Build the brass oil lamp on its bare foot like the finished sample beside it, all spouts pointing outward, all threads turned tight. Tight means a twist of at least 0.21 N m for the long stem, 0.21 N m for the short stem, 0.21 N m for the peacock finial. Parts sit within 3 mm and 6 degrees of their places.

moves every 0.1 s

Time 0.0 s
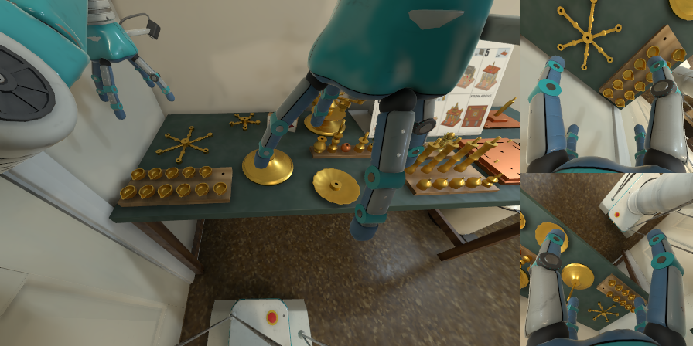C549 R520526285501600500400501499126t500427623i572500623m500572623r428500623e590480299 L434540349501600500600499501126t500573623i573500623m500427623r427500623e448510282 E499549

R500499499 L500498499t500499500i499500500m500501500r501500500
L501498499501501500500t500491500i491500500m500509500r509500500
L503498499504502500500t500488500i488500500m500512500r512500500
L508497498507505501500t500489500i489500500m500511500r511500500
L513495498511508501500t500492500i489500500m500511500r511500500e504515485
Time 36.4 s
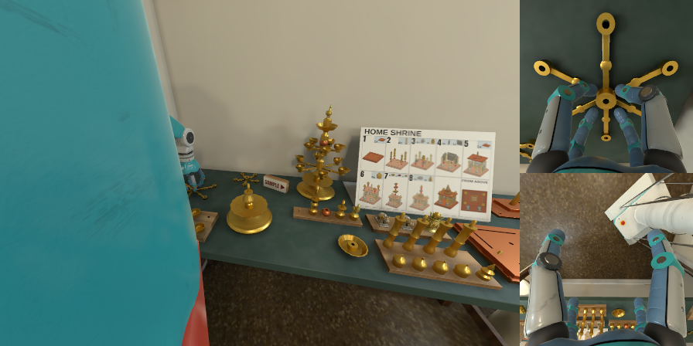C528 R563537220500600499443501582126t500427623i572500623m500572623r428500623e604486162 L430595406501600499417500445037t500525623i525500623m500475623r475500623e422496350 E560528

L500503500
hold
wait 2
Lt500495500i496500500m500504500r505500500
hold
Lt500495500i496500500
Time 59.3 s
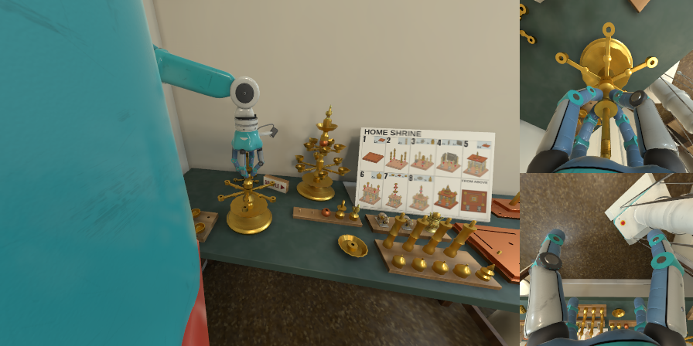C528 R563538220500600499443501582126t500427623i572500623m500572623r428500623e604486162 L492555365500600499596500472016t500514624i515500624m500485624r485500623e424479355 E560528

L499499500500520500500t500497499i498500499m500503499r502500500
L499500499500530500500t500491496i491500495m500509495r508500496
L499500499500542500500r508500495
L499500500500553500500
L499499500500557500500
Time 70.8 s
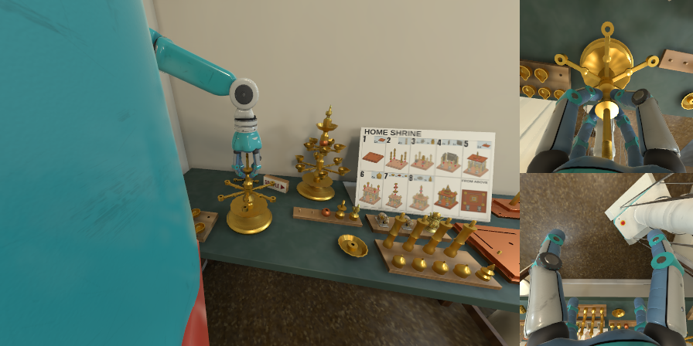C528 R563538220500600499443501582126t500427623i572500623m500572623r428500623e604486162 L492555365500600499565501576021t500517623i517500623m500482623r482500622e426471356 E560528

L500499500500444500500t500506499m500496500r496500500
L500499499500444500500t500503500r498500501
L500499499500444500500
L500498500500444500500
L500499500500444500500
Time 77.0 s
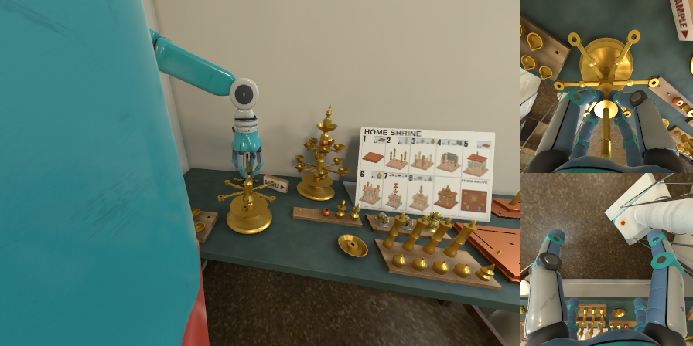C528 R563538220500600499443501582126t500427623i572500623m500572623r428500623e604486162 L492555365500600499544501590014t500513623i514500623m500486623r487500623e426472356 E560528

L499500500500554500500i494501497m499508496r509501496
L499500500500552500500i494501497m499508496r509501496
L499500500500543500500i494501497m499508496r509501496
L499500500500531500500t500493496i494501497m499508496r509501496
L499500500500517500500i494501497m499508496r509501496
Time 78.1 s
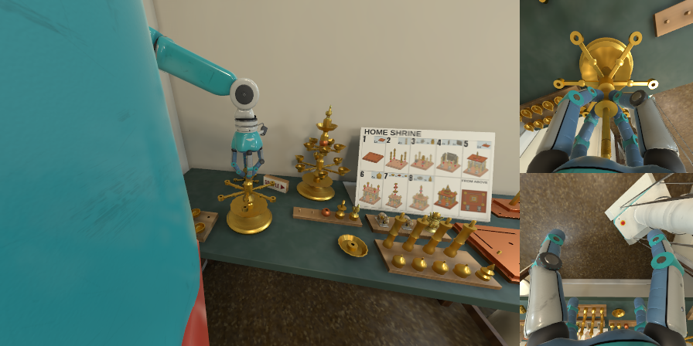C528 R563538220500600499443501582126t500427623i572500623m500572623r428500623e604486162 L492555365500600499597500522015t500514623i514500623m500486623r486500624e427471357 E560528

L499500500500488500500t500502500i502500500m500498500r498500500
L499500500501478500500t500503500i503500500m500497500r497500500
L499500500501463500500t500504500i505500500m500496500r496500500
L500499500500450500500t500506500i505500500m500495500r493500500
L500499500500445500500t500504500
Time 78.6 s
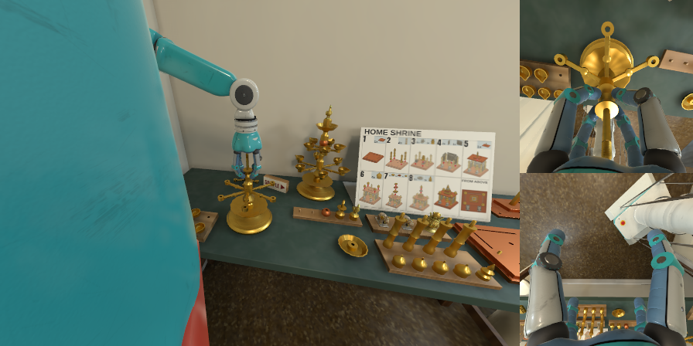C528 R563538220500600499443501582126t500427623i572500623m500572623r428500623e604486162 L492555365500600499565501576025t500520623i519500623m500481623r481500624e427471356 E560528

L499499500500444500500r497500499
L499499500500444499500
L500499500500444499500r501500500
L500498499500444500500e500501500
L500498499500444500500
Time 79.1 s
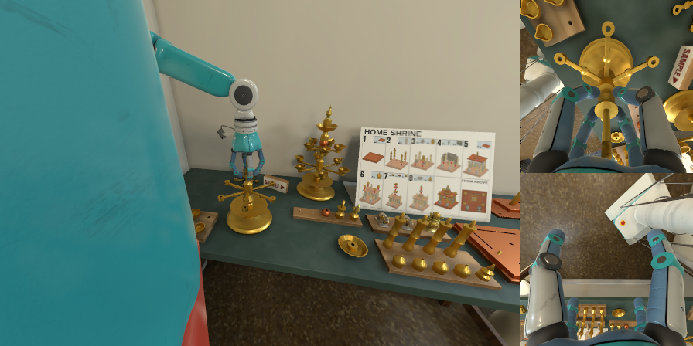C528 R563538220500600499443501582126t500427623i572500623m500572623r428500623e604486162 L492556365501600499465501594028t500521623i521500623m500479623r479500623e426473356 E560528

L500499500500444500500
L499500500500444500500
L499499500500444500500
L500498499499444500500
L500499499499444500500
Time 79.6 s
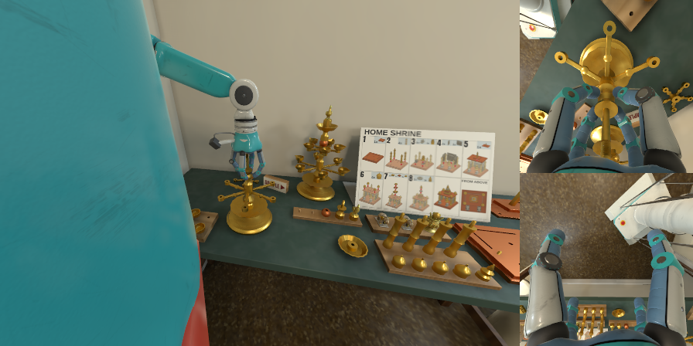C528 R563538220500600499443501582126t500427623i572500623m500572623r428500623e604486162 L492556365501600499401501515028t500521623i521500623m500479623r479500623e425474356 E560528

L499499500500444500500
L499499500500445500500e500500500
L499499499500445500500
L500498500500444500500
L500499500500444500500
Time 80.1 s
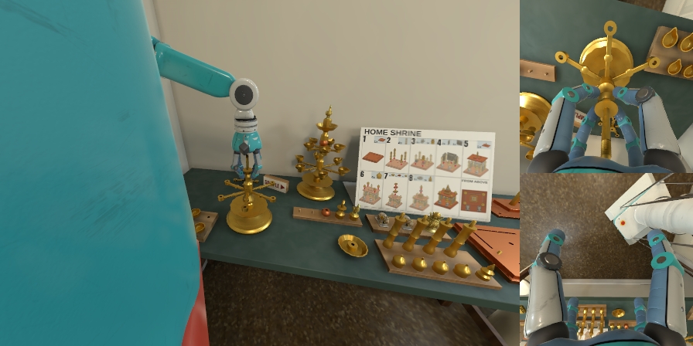C528 R563538220500600499443501582126t500427623i572500623m500572623r428500623e604486162 L492555365500600499438500421028t500521623i521500623m500479623r479500623e425475356 E560528

L499499500500444500500
L499499499500444500500
L500499499500444500500
L500499500500444500500
L499499500500444500500
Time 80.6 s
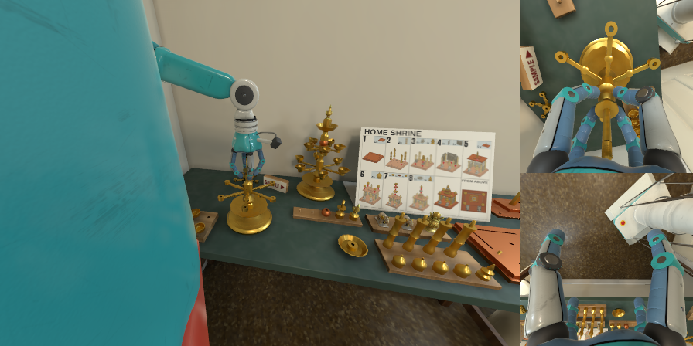C528 R563538220500600499443501582126t500427623i572500623m500572623r428500623e604486162 L492556365500600499538499408028t500521623i521500623m500479623r479500623e424477355 E560528

L499499500500444500500
L500498499500444500500
L500498500500446500500
L499499500500456500500
L499499499500468500500e500500500
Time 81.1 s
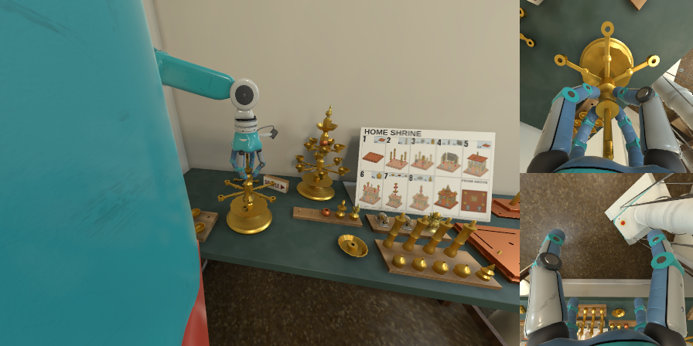C528 R563538220500600499443501582126t500427623i572500623m500572623r428500623e604486162 L492556365500600499597500476028t500521623i521500623m500479623r479500623e423480354 E560528

L500499499500483500500
hold
hold
hold
Lt500495500i496500500m500505500r506500500
L500498500500502500500
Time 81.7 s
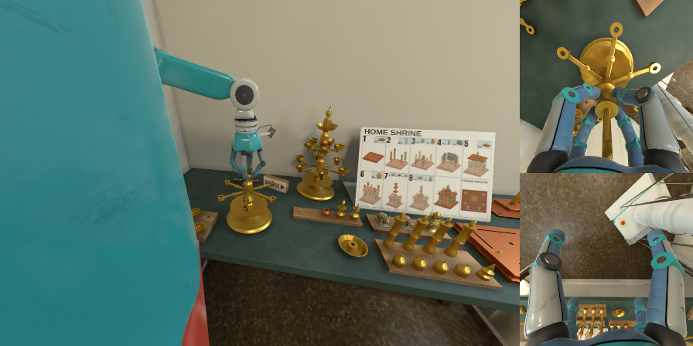C528 R563537220500600499443501582126t500427623i572500623m500572623r428500623e604486162 L492555365500600499599500485024t500519623i519500623m500481623r481500624e424480355 E560528

L500498500500504500500t500495500i495500500m500505500r506500500
L499499500500505500500t500495500i495500500m500505500r506500500
L499499500501507500500t500495500i495500500m500505500r501500499
L499499500501511500500t500500499i495500500m500503500
L499500500500520500500t500498499i499500499m500503499r504500498
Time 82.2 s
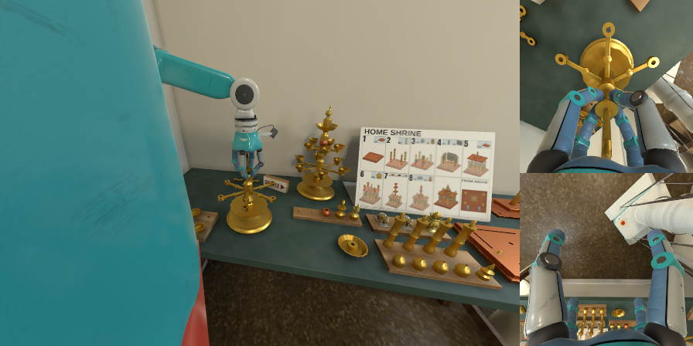C528 R563537220500600499443501582126t500427623i572500623m500572623r428500623e604486162 L492555365500600500595500469017t500515624i514500624m500485624r484500623e424479355 E560528

L499500500499530500500t500493496i492500495m500510494r513500495
L499500499500541500500m500510495r512500496
L499500499500549500500i492500496r510500496
L499500500500553500500m500508496
L499500500500554500500
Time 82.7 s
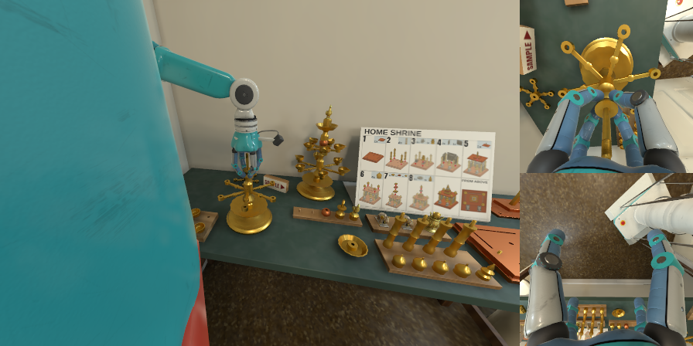C528 R563537220500600499443501582126t500427623i572500623m500572623r428500623e604486162 L492555365500600499539499408014t500514623i514500622m500487623r487500623e424477355 E560528

L499500500500554500500
L499500500500554500500
L499500500500554500500
L499500500500554500500
L499500500500554500500
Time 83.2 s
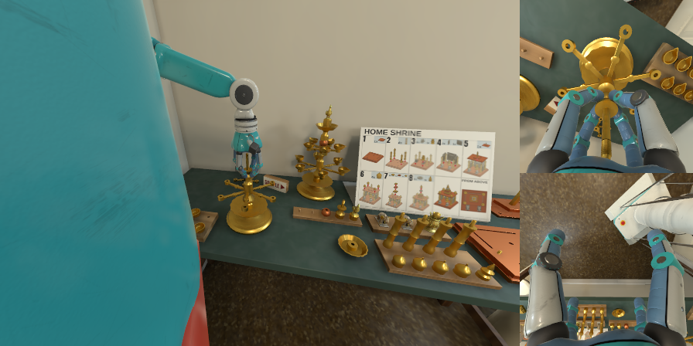C528 R563537220500600499443501582126t500427623i572500623m500572623r428500623e604486162 L492555365500600500450500413014t500514623i514500622m500487623r487500623e425475356 E560528

L499500500500555500500
L499500500500554500500
L499500500500554500500
L499499500500554500500
L499499500500554500500
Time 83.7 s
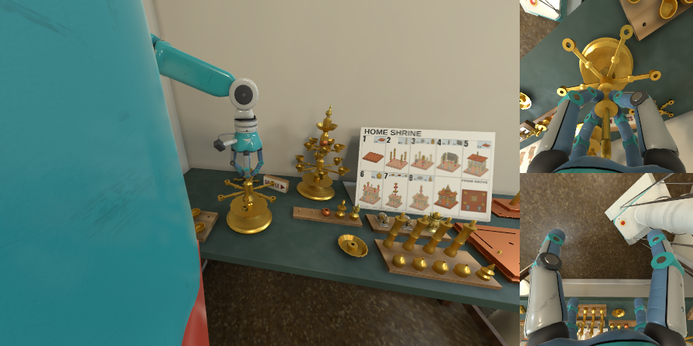C528 R563537220500600499443501582126t500427623i572500623m500572623r428500623e604486162 L492555365501600499400501508014t500514623i514500622m500486623r487500623e425474356 E560528

L499500500500554500500
L499500500500554500500
L499499500500555500500
L499499500500555500500
L499500500500554500500
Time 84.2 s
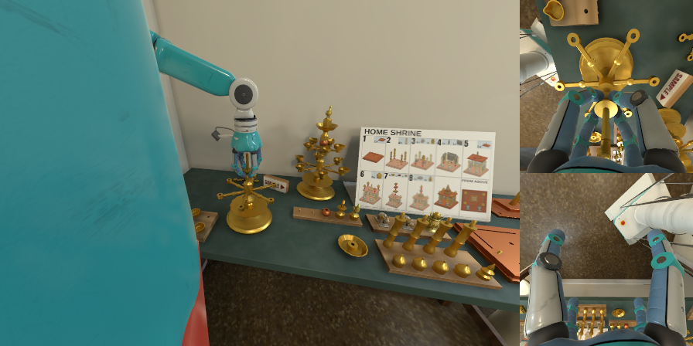C528 R563537220500600499443501582126t500427623i572500623m500572623r428500623e604486162 L492555365501600499455501589013t500513622i514500622m500486623r487500623e426472356 E560528

L499500500501553500500t500493497i490501495m500511495r510501495
L499500500501548500500i489501495m500512494r512501495
L499500500500542500500t500492496i488501494m501513493r513501494
L499500500500535500500t500491496i486501493m501515492r514501493
L499500500500528501500t500490495i485501492m501516491r515501492
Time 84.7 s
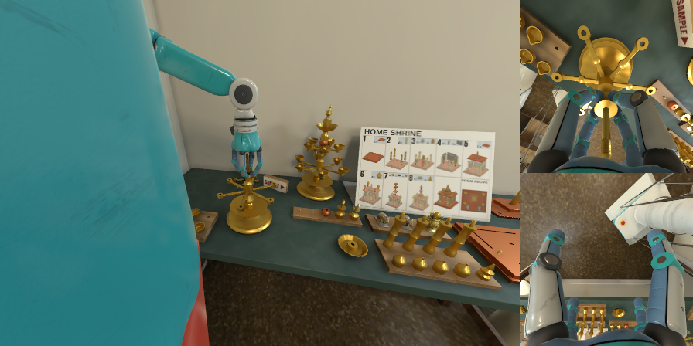C528 R563537220500600499443501582126t500427623i572500623m500572623r428500623e604486162 L492555365501600499532501595013t500512623i513500623m500486623r487500623e426471356 E560528

L499500500500522501500t500489495i484501491m501517491r516501491
L499500500500517500500t500489494i483501490m501519489r518501490
L499500500501510500500t500488493i481501489m501520488r519501489
L499500500501504500500t500487493i480501488m501521487r520501488
Lt500487492i479501487m501522486r521501487
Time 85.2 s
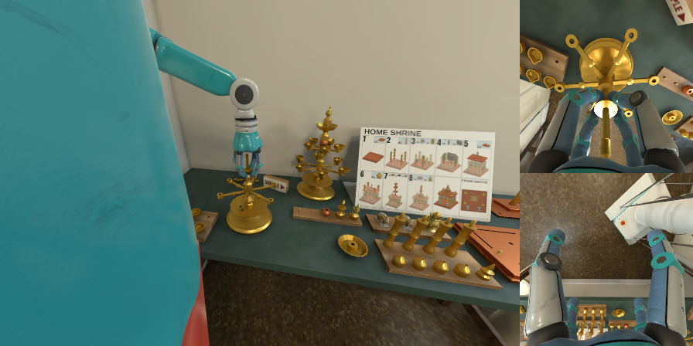C528 R563537220500600499443501582126t500427623i572500623m500572623r428500623e604486162 L492555365500600499550501587012t500512623i513500623m500486623r487500623e427471356 E560528

Lt500486492i478501486m501523485r522501486
L499500500500502500500t500485491i477500485m501525484r523500485
L499500500500509500500i476500484m501526483r525500484
L499500500501515500500t500484490i474500483m501527482r526500483
L499500500501512500500t500483489i473500482m501528481r527500482
Lt500482489i472500481m501529480r528500481
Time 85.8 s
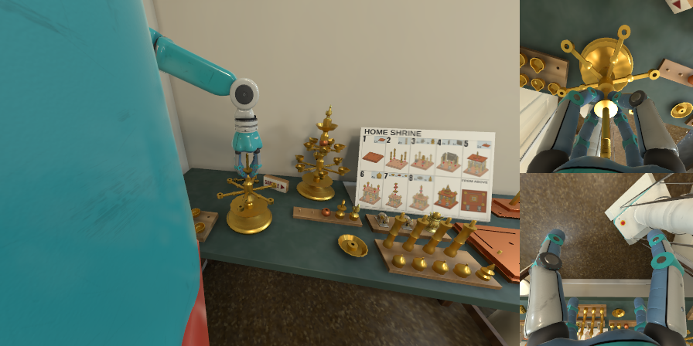C528 R563537220500600499443501582126t500427623i572500623m500572623r428500623e604486162 L492555365500600499562501578012t500512622i513500623m500486623r487500623e427471357 E560528

Lt500481488i471500479m501530479r529500480
Li470500478m501531477r530500478
Lt500485491i476500485m501525484r524500485
Lt500495498i491500496m500509496r509500496
Lt500501500i501500500m500499500r499500500
Lt500502500i502500500m500498500r498500500
Lt500503500i504500500m500496500r496500500
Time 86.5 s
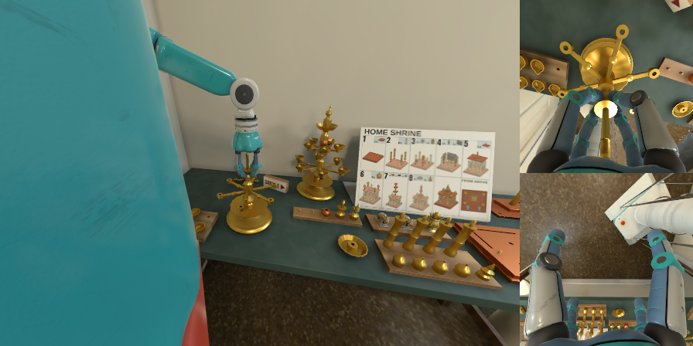C528 R563537220500600499443501582126t500427623i572500623m500572623r428500623e604486162 L493555365500600499563500578015t500513623i515500623m500485623r486500623e427471357 E560528

Lt500504500i505500500m500496500r495500500
Lt500513500i513500500m500487500r486500500
L499499499t500512500i511500500r484500499
Lm500492500r490500499
Lr496500500
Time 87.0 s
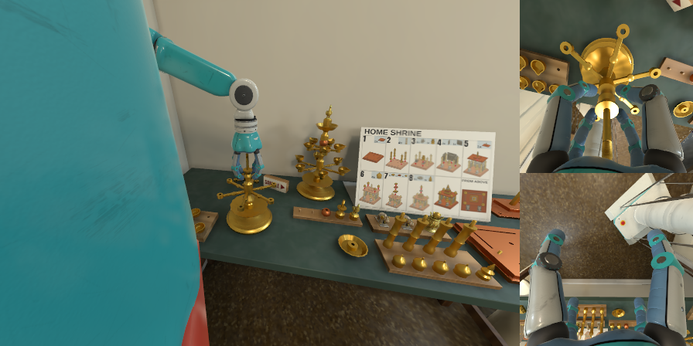C528 R563537220500600499443501582126t500427623i572500623m500572623r428500623e604486162 L492556365500600499563500578039t500526623i526500623m500473623r472500623e427471356 E560528

L500498500
L500496500
L500491500r501500500
L499483500
L499476500
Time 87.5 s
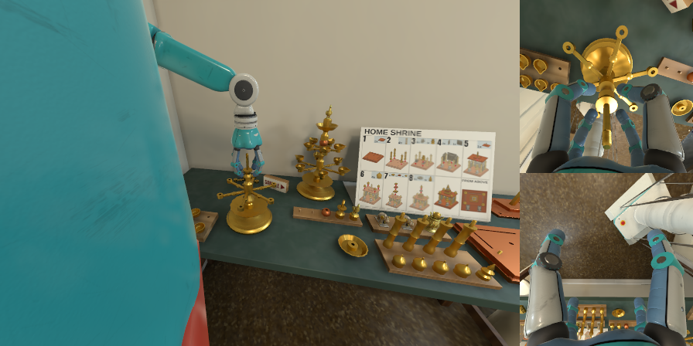C528 R563537220500600499443501582126t500427623i572500623m500572623r428500623e604486162 L492552365500600499563500578041t500527623i527500623m500473623r472500623e426468356 E560528

L500467500
L499461499
L495461497500498500500
L488468496500495500500
L476486492499488500500
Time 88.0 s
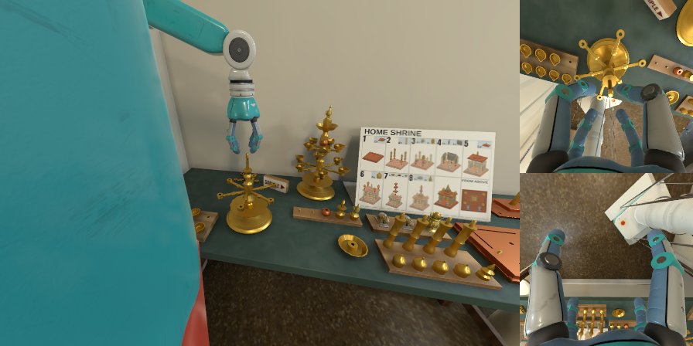C528 R563537220500600499443501582126t500427623i572500623m500572623r428500623e604486162 L490534364500600500560500580041t500527623i528500623m500473623r472500623e424451353 E560528

L466506488499480500500
L460522486500474500500
L459532486500471500500
L460538486500470500500
L462541487500470500500
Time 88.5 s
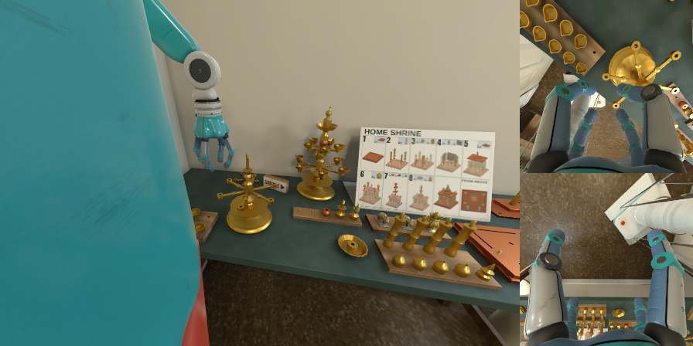C528 R563537220500600499443501582126t500427623i572500623m500572623r428500623e604486162 L469547357500600499516501599041t500527623i528500623m500473623r472500623e423438347 E560528

L464543487500469500500
L465545487500469500500
L467545488500470500500
L470544490500471500500
L475539491500475500500
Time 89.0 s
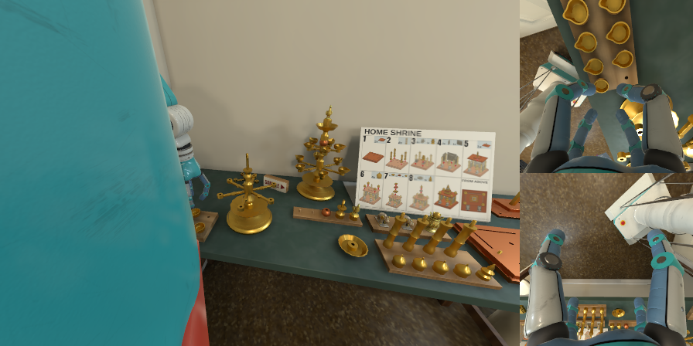C528 R563537220500600499443501582126t500427623i572500623m500572623r428500623e604486162 L452569351501600499465501594041t500527623i528500623m500473623r472500623e418453350 E560528

L481531493500480500500
L487521495500488500500
L492512497501495500500
L496505499
hold
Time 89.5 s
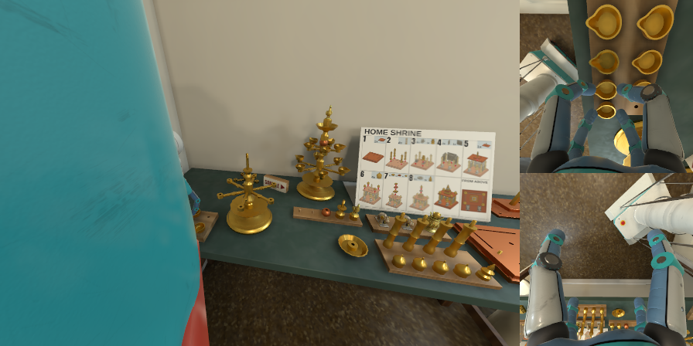C528 R563537220500600499443501582126t500427623i572500623m500572623r428500623e605486162 L445583348501600500442501582041t500527623i528500623m500473623r472500623e415462350 E560528

hold
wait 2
L501503501
L501509501
L500515500
L500518500
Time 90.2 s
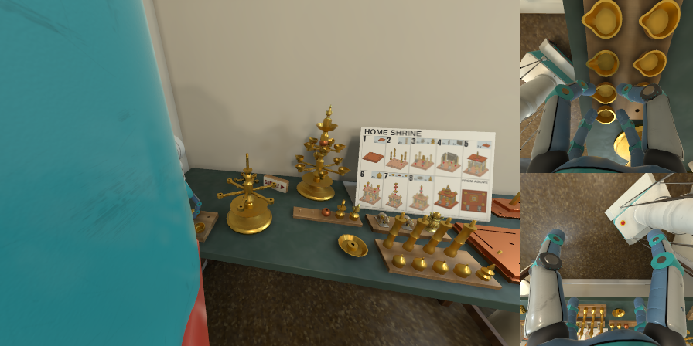C528 R563537220500600499443501582126t500427623i572500623m500572623r428500623e604486162 L445587348501600500443501582041t500527623i528500623m500473623r472500623e414467350 E560528

L499515500
L499508500
L500503500
hold
hold
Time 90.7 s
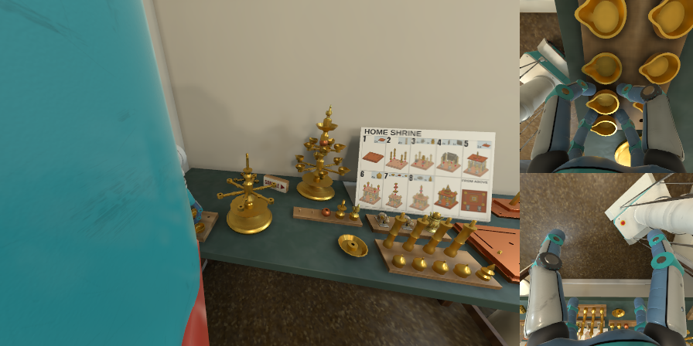C528 R563537220500600499443501582126t500427623i572500623m500572623r428500623e604486162 L445592348501600500443501582041t500527623i528500623m500473623r472500623e413472350 E560528

hold
Lt500496500i496500500m500505500r505500500
hold
Lt500496500m500505500
Lt500496500i496500500m500505500r505500500
Lt500496500i496500500m500505500r505500500
Lt500496500m500505500r505500500
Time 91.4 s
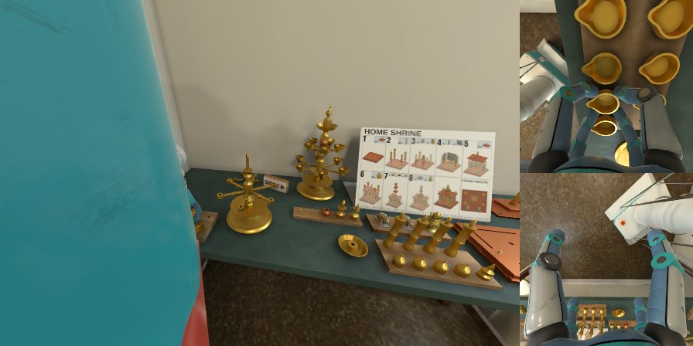C528 R563537220500600499443501582126t500427623i572500623m500572623r428500623e604486162 L445592348501600500443501582030t500522623i523500623m500479623r478500623e413472350 E560528

Lt500501500i501500500m500501500r505500500
Lt500498499i497500499m500505498r503500499
Lt500494497i491500496m500510495r508500496
Lt500491496i487500495m500513494r511500494
L499497500t500493498i491500497m500510496r508500496
L500494500
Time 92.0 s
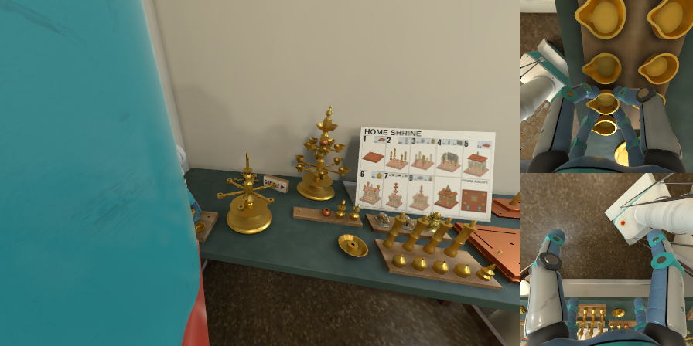C528 R563537220500600499443501582126t500427623i572500623m500572623r428500623e604486162 L445591348501600500443501582027t500521623i522500623m500480623r481500623e413472350 E560528

L500488499t500494498i491500497r508500497
L500478499t500493497m500510496
L504467500r509500496
L510457499i490500496m500511496r510500496
L519453498t500492496i488500495m500513494r511500495
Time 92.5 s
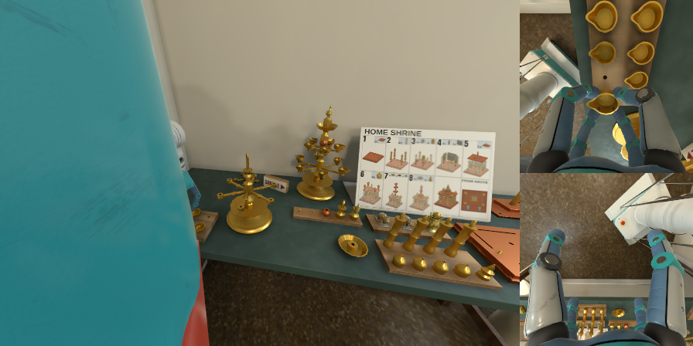C528 R563537220500600499443501582126t500427623i572500623m500572623r428500623e605486162 L448575348501600500443500582027t500521623i521500623m500480623r481500623e416458350 E560528

L528453496t500491496i487500495r512500495
L536458495
L543466494
L548475494
L551485494
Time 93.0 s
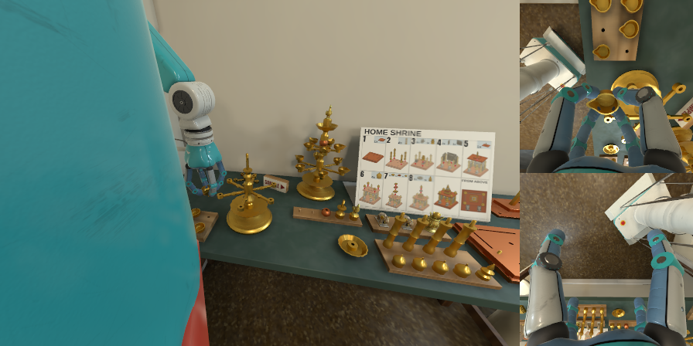C528 R563537220500600499443501582126t500427623i572500623m500572623r428500623e604486162 L471556345500600500443500582027t500520623i521500623m500480623r481500623e421448350 E560528

L548494494
L542501496500499500500
L531504497
L519505497500500500500
L509503498
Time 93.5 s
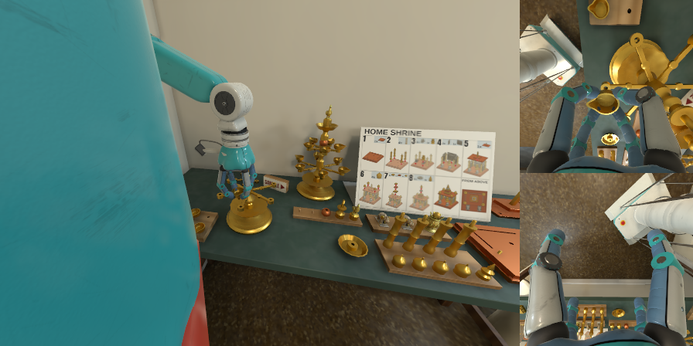C528 R563537220500600499443501582126t500427623i572500623m500572623r428500623e604486162 L488558343500600499442501582027t500520623i521500623m500480623r481500623e424470355 E560528

hold
hold
hold
L499501500
L500504500
L500508500500500501500
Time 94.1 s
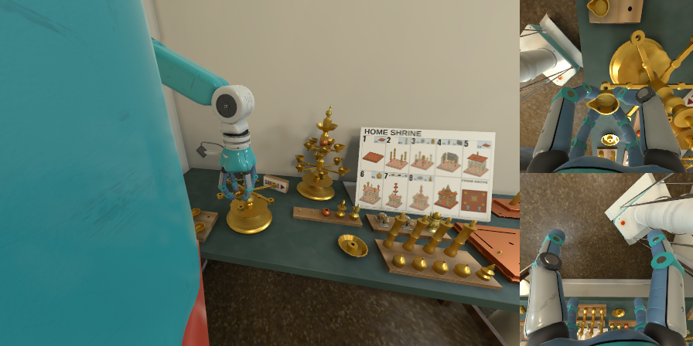C528 R563537220500600499443501582126t500427623i572500623m500572623r428500623e604486162 L489559343500600499442501582027t500520623i521500623m500480623r481500623e425473356 E560528

L500510500
L500509499
L499507499
L499506500
L499506500
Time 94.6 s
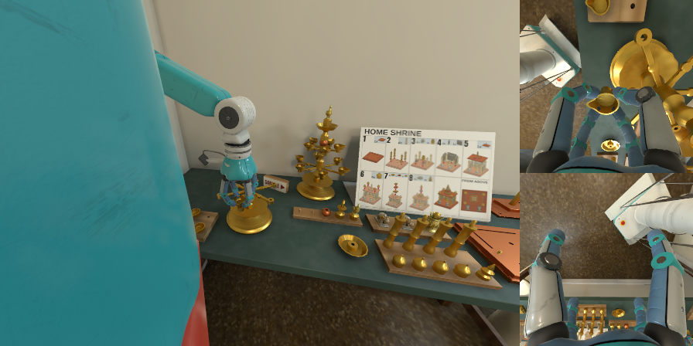C528 R563537220500600499443501582126t500427623i572500623m500572623r428500623e604486162 L489564343499600499442500582027t500520623i521500623m500480623r481500623e425477356 E560528

L499505500
L500503500e503501501
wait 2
Li487501494m501513495r511501495
L499499500i487501494m501513495r511501495
Lt500493497i490501496m501510496r509501496
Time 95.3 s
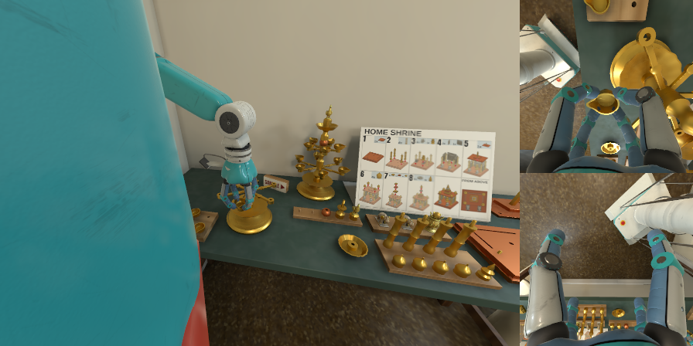C528 R563537220500600499443501582126t500427623i572500623m500572623r428500623e604486162 L489566343499600499442500582027t500520623i521500623m500480623r481500623e426478356 E560528

Lt500498499i497500499m500503499r503500499
L499499500500499500500t500501500i501500500m500499500r499500500
L499499500500500500500t500502500i502500500m500498500r498500500
Lt500503500i503500500m500497500r497500500
Lt500504500i504500500m500496500r496500500
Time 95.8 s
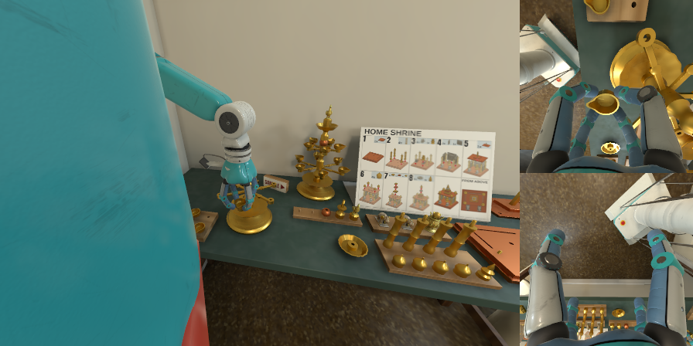C528 R563537220500600499443501582126t500427623i572500623m500572623r428500623e604486162 L489566343499600499442500582032t500523623i523500623m500478623r478500623e426478356 E560528

L500497500t500504500i504500500m500495500r494500500
L500496499t500503500
L500494499t500502500
L499489500
L497484500
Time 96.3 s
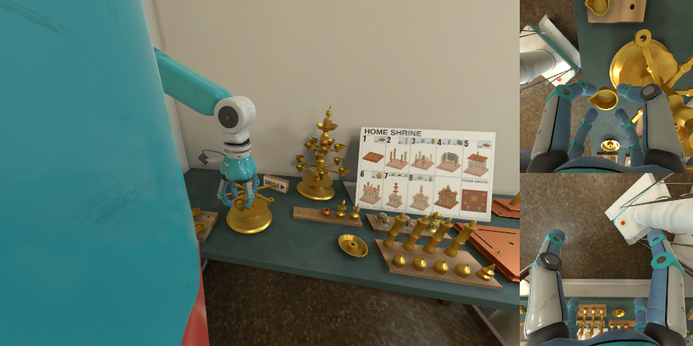C528 R563537220500600499443501582126t500427623i572500623m500572623r428500623e604486162 L488563343499600499442500582041t500527623i527500623m500473623r473500623e426476356 E560528

L486485497
L473488495
L461493494
L454498494
L452508496
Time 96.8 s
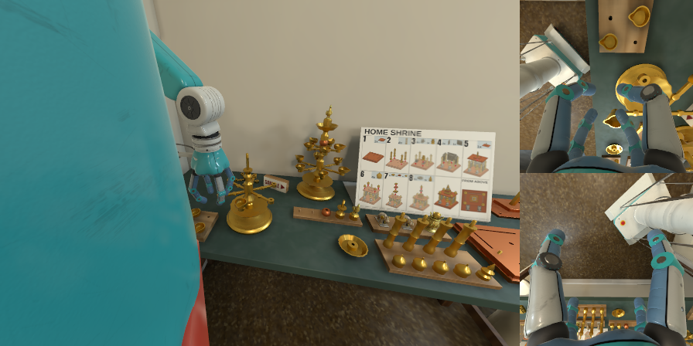C528 R563537220500600499443501582126t500427623i572500623m500572623r428500623e605486162 L470560341500600500442500582041t500527623i527500623m500473623r473500623e420457352 E560528

L453519498
L462531503
L473538508500500499500
L486537510
L496531511
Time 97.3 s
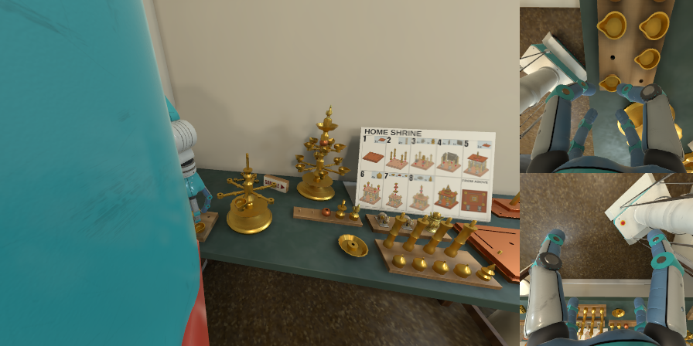C528 R563537220500600499443501582126t500427623i572500623m500572623r428500623e605486162 L455578344501600499442501582041t500527623i527500623m500473623r473500623e416461351 E560528

L501520509
L503510506
L502504502
hold
hold
hold
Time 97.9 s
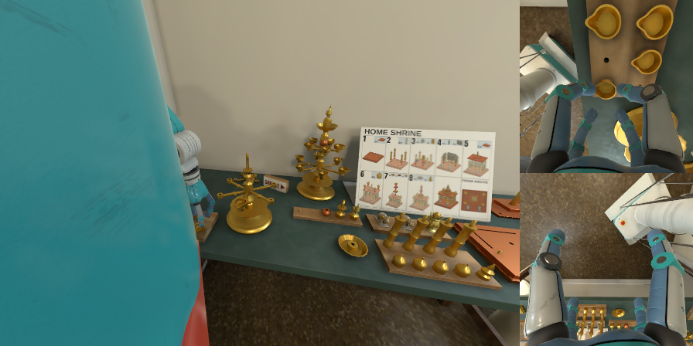C528 R563537220500600499443501582126t500427623i572500623m500572623r428500623e605486162 L456583346500600499442501582041t500527623i527500623m500473623r473500623e415468351 E560528

L500503500
L500509500500501500500
L499515500
L499518500
L500515500
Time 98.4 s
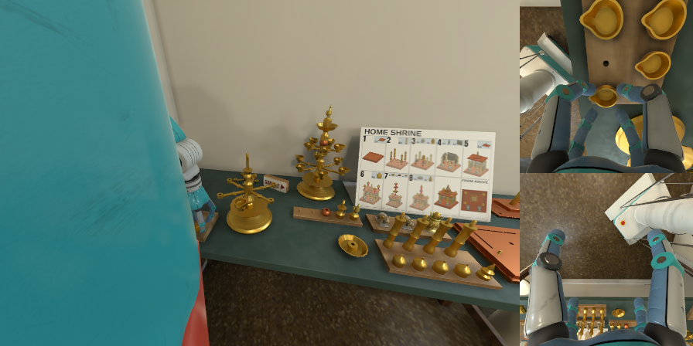C528 R563537220500600499443501582126t500427623i572500623m500572623r428500623e605486162 L456589346500600499443501582041t500527623i527500623m500473623r473500623e415475351 E560528

L500508500
L499503500
hold
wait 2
Lt500496500i496500500m500506500r504500500
hold
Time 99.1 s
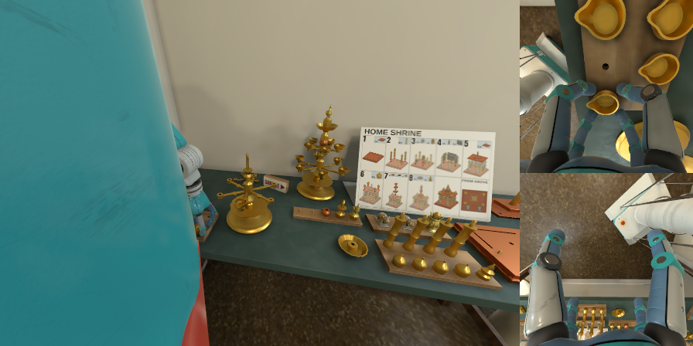C528 R563537220500600499443501582126t500427623i572500623m500572623r428500623e604486162 L456591346500600499443501582041t500527623i527500623m500473623r473500623e415478350 E560528

Lt500496500i496500500r504500500
Lt500496500i495500500m500506499r504500500
Lt500496500m500506499r504500500
Lt500496500i496500500m500501499r504500500
Lt500501500i500500501r505500500
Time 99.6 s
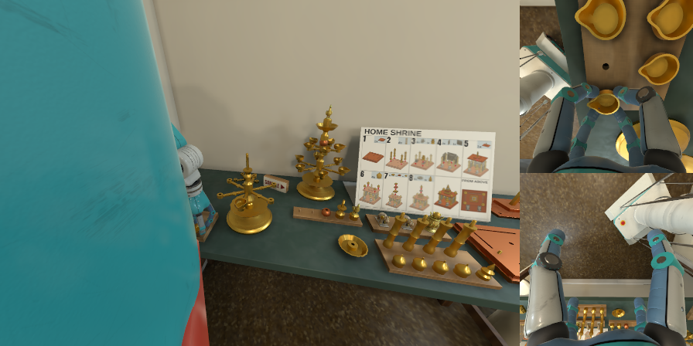C528 R563537220500600499443501582126t500427623i572500623m500572623r428500623e604486162 L456591346500600499443501582029t500522623i522500623m500479624r478500623e415478350 E560528

Lt500497499i496500499m500505498r503500499
L500499499t500494497i491500496m500511496r508500496
Lt500491496i487500494m500514495r510500495
L500497499t500493497i490500495m500511496r508500496
L500495500i491500496
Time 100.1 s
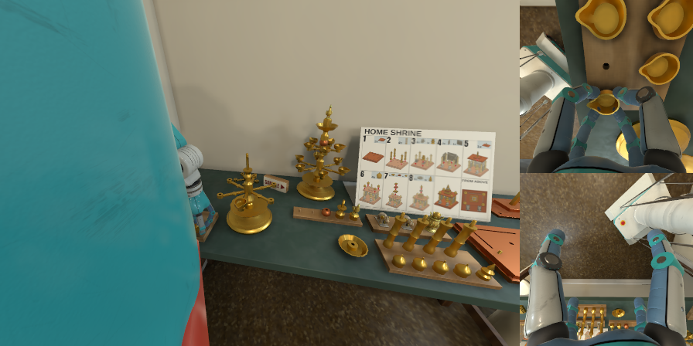C528 R563537220500600499443501582126t500427623i572500623m500572623r428500623e604486162 L456591346500600499443501582027t500521623i520500623m500480623r480500623e415477350 E560528

L500490500r508500497
L500485500r509500497
L498479499500498500500i490500496r509500496
L495473497500496500500t500493497m500511495
L495466496500491500500r510500496
